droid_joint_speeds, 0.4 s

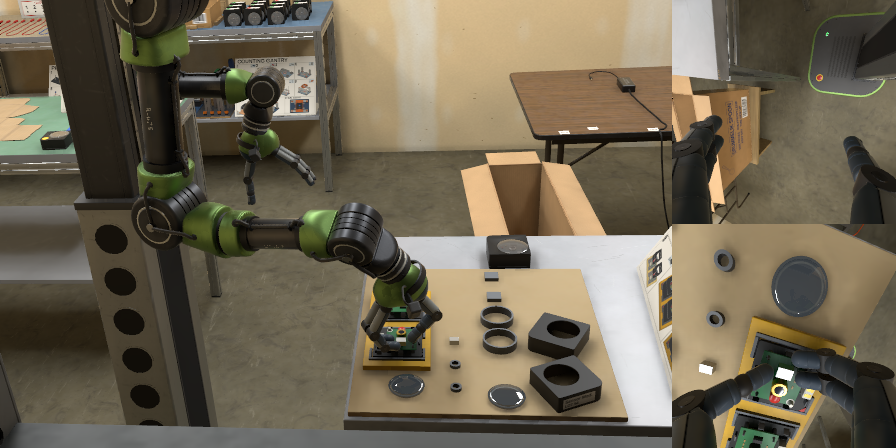R joints 18 -13 112 27 -69 135, 426 -285 970, 0 0 -100, -91 -41 0, 18, tips 0 -19 130, 12 16 130, -12 17 131. L joints 0 -57 145 0 -108 0, 136 220 1031, 34 0 -94, -94 0 -34, 126, tips 0 75 145, 12 -74 147, -12 -74 147. Torso joints 811. Base. Camera 489 -1397 1762, -13 88 -45, 99 11 -6

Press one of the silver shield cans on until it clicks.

[-0.01, 0.04, 0.04, -0.02, -0.06, 0.05, 0.86, 0.000, 0.000, 0.000, 0.000, 0.000, 0.000, 0.000, 0.000, 0.000, 0.00, 0.00, 0.00, 0.00, 0.00, 0.00, 0.00, 0.000, 0.000, 0.000, 0.000, 0.000, 0.000, 0.000, 0.000, 0.000, 0.000, 0.000, 0.000, 0.000]
